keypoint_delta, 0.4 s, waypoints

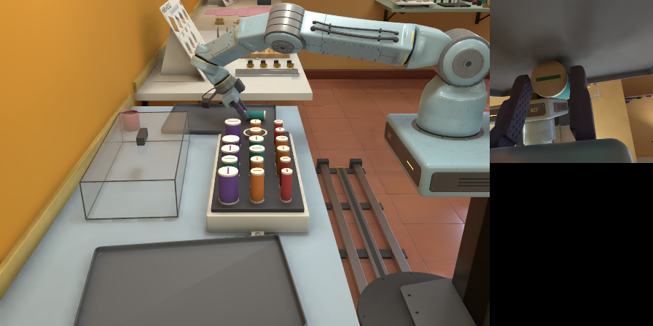R -1 487 1391, 57 82 -3, 5 0 100, 37. Base. Camera 514, 0 43 90, 100 0 0

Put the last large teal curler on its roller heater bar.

R497503501507494497507494497 B500500500
